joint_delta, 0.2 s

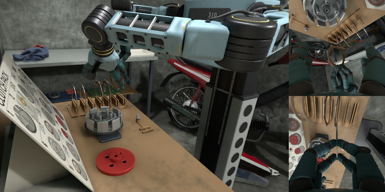R joints 96 63 -86 130 -86 90 60, 382 -182 214, 9 6 -99, -99 -14 -9, 0, tips 19 -6 130, 19 6 130, -19 6 130, -19 -6 131. L joints 82 23 -82 78 -62 71 5, 477 -52 201, -25 -62 -75, 74 -62 26, 112, tips 19 66 132, 19 -66 131, -19 -66 131, -19 66 131. Torso joints 705. Base. Camera 689 562 391, -47 -80 -37, -87 49 6

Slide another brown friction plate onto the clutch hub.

R476529519524460401355500t500521487i500468477m500467475r500534474 L488508517495523501483500t500500500i500500500m500500500r500500500 B500500500
